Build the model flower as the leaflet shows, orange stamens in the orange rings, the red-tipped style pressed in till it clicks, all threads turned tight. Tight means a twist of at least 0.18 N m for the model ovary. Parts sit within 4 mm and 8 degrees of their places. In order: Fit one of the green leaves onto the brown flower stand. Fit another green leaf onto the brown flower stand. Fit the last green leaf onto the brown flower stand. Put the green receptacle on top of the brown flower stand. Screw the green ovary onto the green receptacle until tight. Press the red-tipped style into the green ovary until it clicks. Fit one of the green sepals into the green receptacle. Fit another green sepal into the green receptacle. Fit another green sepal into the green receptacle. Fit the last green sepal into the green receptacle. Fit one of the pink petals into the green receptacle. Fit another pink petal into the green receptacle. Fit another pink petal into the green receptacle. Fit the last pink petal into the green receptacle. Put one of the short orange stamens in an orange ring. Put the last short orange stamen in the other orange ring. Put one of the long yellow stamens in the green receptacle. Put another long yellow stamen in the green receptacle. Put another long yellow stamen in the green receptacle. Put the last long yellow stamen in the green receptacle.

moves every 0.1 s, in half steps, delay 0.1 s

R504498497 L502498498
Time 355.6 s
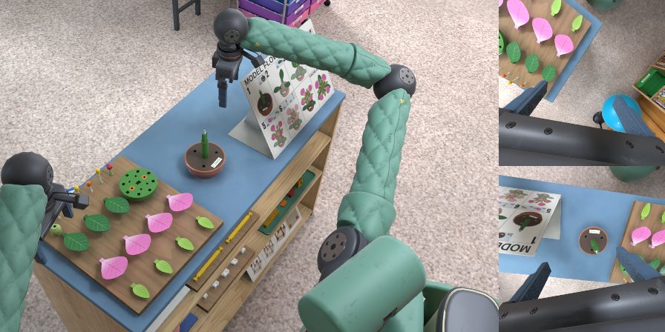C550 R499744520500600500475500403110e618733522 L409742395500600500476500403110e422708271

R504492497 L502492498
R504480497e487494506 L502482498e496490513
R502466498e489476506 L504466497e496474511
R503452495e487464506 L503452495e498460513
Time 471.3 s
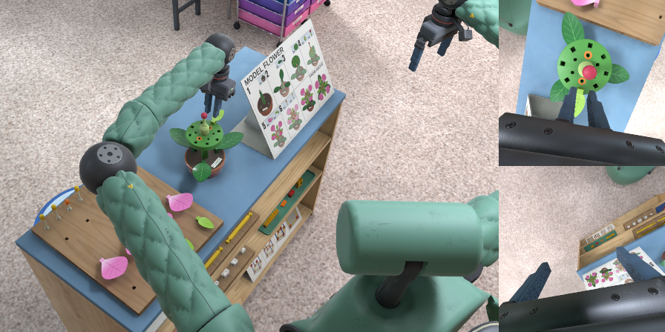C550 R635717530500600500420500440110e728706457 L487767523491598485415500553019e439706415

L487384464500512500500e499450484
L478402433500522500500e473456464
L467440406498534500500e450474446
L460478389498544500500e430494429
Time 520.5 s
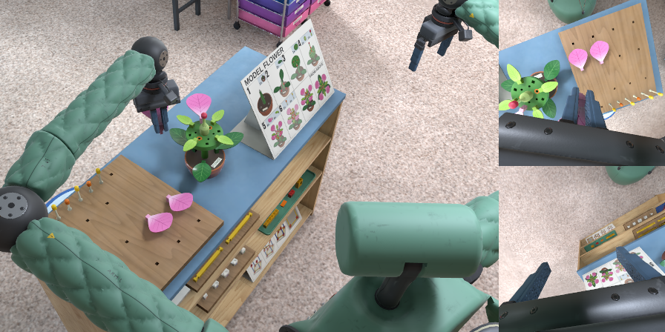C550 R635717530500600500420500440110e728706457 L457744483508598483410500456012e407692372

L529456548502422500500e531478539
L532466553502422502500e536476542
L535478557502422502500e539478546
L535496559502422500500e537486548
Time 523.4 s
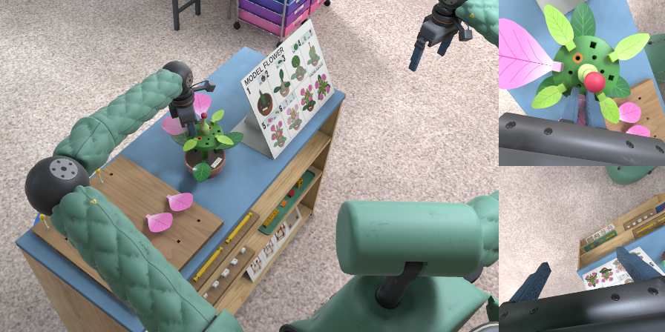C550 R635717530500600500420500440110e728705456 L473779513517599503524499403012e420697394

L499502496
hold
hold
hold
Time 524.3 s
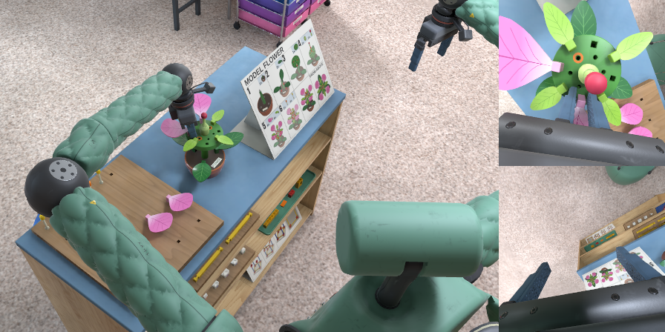C550 R635717529500600500420500440110e728705456 L473780513517598504524500403019e420697394

L501484496
L499470496
L499454496
L500434498e516478507
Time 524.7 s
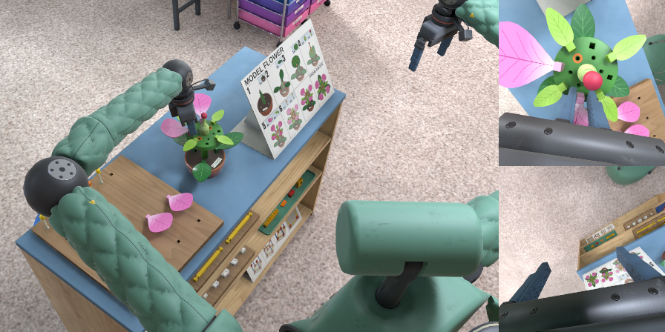C550 R635717530500600500420500440110e728705456 L473776513517598504524500403019e420696394

L500410498e519466507
L499392492500508500505e514466499
L495384483500522500500e512468498
L486394470500542500500e503480491
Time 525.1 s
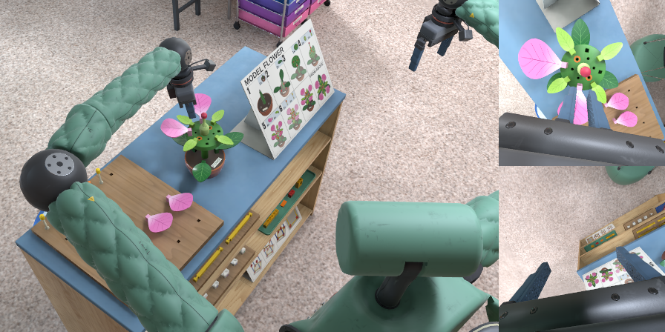C550 R635717530500600500420500440110e728706457 L473757512517598503519500402019e421688391

L478420455498560500500e494496491
L472444446498574498500e488508490
L474466446498578498500e486518492
L474480444500580498500e484522491
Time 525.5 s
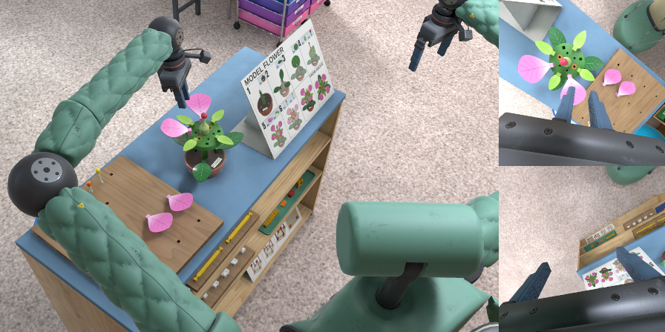C550 R634717529500600500420500440110e728705457 L469741503517598495473500404024e419684385

L473492442498578500500e484522491
L471502442498578500500e482526491
L472512446498576498500e482528491
L474522448498578498500e482532491
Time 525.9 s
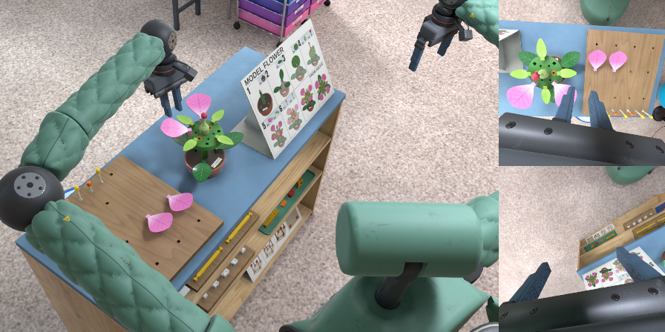C550 R635717529500600500420500440110e728705457 L463740492512598486424500435024e414687380

L475530452498580500500e485532495
L476538460498578500500e487532498
L479542465498578500500e487534498
L482546469498578500500e490532502
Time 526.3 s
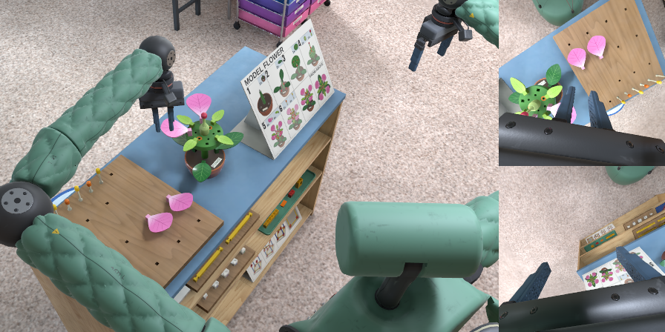C550 R635717530500600500420500440110e728706457 L457748482502598481401500489024e409693375

L483546471498578500500e490532500
L483546471500578500500e487534494
L483548471500578500500e486534492
L483548473498580500500e486532490
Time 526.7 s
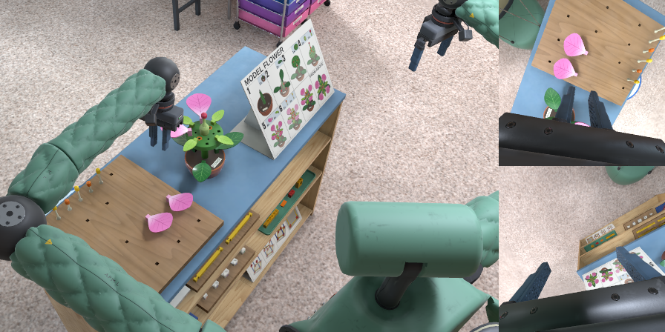C550 R635717530500600500420500440110e728706457 L454758477491598482411500545024e405699372

L483548473498580500500e485530486
L483548475500578500500e485530482
L483548475500576500500e484530480
L483546475500578502500e484530479
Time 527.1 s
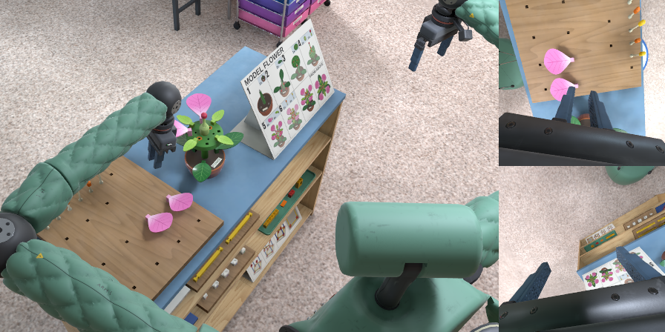C550 R635717530500600500420500440110e728706457 L450770472482598490452500587024e401704366

L485546474500578502500e483530475
L487548474500578500500e483532471
L485550474500578500500e482534467
L483556473500576500500e481536463
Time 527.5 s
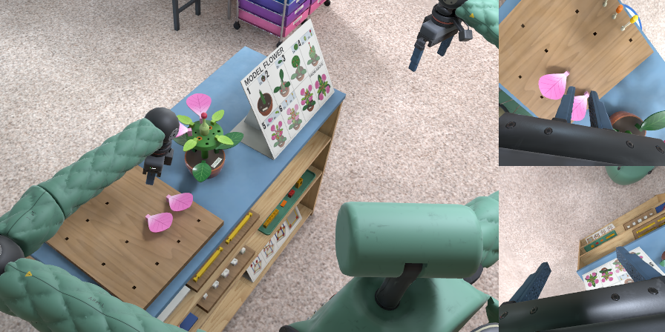C550 R635717529500600500420500440110e728706457 L447780467479598502509500600024e396710358

L481566465500572500500
L481574463500560500500
L484574466502536500500
L489564475502516500500
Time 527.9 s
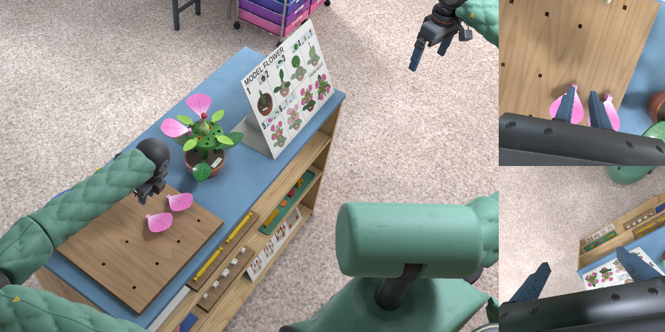C550 R635717529500600500420500440110e728706457 L443796460482598511554501584024e391718347

L496550489500506500500e498524502
L499534496
L499524496
L499512496
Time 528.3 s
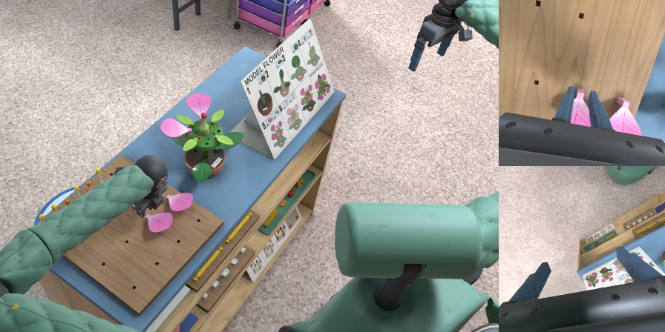C550 R635717530500600500420500440110e728706457 L442806458482598512558501581024e390724344

hold
hold
hold
hold
L500510500
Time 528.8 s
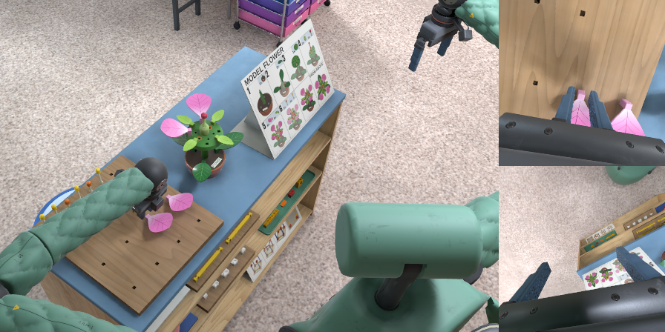C550 R634717529500600500420500440110e728706457 L442808457482598512558500582024e390725344

L500522500502500500500
L500524498
L500520498
L502516498
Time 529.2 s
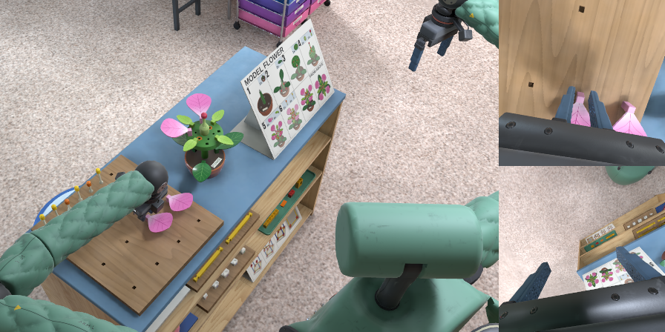C550 R635717530500600500420500440110e728706457 L442811458482598513558500582024e390727345

L501510496
L499504496
L500502498500500500476
hold
